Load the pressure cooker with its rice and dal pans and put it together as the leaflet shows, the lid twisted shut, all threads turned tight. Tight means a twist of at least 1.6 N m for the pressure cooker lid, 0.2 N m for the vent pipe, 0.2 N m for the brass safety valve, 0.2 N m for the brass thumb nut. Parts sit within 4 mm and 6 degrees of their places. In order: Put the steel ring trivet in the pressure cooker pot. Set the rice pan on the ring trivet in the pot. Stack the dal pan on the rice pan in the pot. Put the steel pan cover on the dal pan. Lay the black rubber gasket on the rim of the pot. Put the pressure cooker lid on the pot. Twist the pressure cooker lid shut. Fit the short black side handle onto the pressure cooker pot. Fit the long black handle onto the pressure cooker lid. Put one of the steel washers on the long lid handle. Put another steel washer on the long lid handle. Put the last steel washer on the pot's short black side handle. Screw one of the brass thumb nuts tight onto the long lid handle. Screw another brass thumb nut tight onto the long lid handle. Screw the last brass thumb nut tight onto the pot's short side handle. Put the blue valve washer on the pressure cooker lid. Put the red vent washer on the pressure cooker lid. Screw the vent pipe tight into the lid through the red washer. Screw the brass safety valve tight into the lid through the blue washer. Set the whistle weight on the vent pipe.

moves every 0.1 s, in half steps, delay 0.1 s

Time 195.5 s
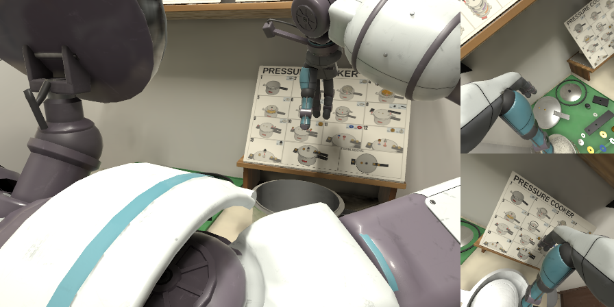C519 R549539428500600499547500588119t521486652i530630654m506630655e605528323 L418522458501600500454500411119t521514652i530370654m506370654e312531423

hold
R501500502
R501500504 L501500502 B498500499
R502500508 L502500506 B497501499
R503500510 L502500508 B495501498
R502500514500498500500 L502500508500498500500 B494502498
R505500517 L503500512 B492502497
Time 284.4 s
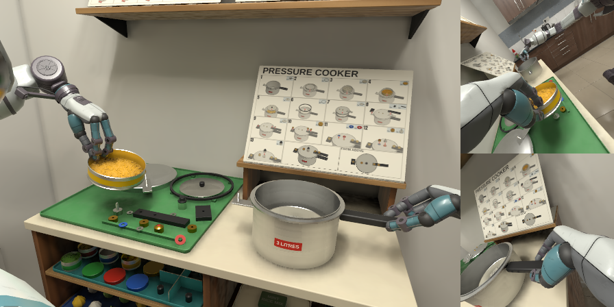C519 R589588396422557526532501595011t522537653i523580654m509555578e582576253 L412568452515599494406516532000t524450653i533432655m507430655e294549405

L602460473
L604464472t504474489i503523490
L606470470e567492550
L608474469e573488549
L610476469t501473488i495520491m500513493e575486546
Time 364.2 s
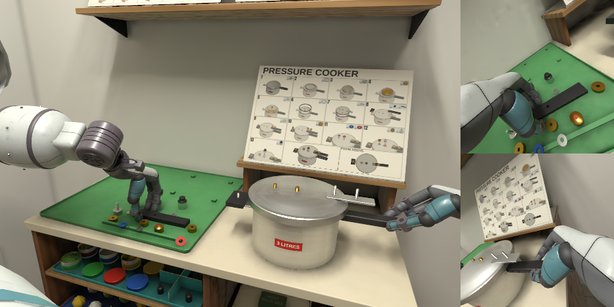C519 R589588396422557526533501595011t522537653i523581654m509555578e582575252 L441608442500600500468500405039t521471653i533413654m509413655e317548422

Lt500496500i500503500m500505500
Lt500496500m500505500
Lt500496500i500503500m500505500
Lt500496500i500503500m500505499
Lt500496500i500503500m500502499
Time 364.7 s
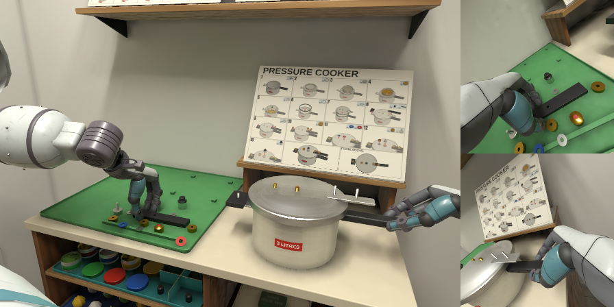C519 R589588396422557526533501595011t522537653i523581654m509555578e582575252 L441608442500600500468500405029t522467653i533417654m509419655e317548422

Lt500501500i500503501m499500500
Li500503501
Li500505500
Lt500495499i500502499m500502499
Lt501482496i499507498m500507497
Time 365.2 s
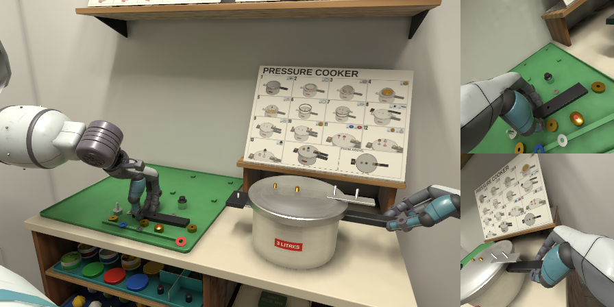C519 R589588396422557526533501595011t522537653i523581654m509555578e582575252 L441608442500600500468500405028t521468653i534421655m508419655e317548422

Lt503471492i498511496m500512495
L500490500t503469489i498515495m500514494
L498466501t503470490m499515494
L504440501t503470490i498516495
L518420497
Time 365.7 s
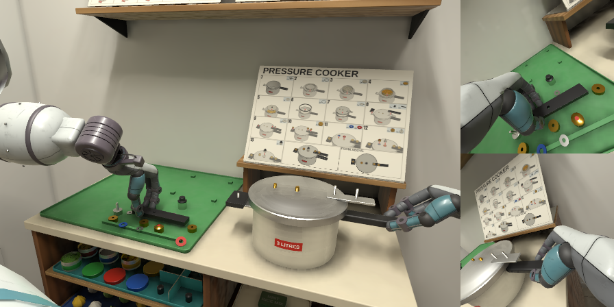C519 R589588396422557526533501595011t522537653i523581654m509555578e582575252 L441602442500600500468500405024t521465653i533421655m509420654e317546422

L541414491e541464522
L566418484e569456533
L583424478e593456539
L591430476e602458539
L591432476e606460532
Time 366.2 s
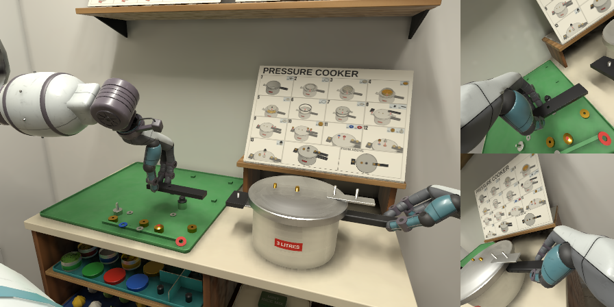C519 R589588396422557526533501595011t522537653i523581654m509555578e582575252 L455583438500600500468500405024t521465653i533421654m508421654e330538428

L591432478e606458525
L591440476e607460519
L593450475e599462515
L591466476e600472510
L587478477e595476506
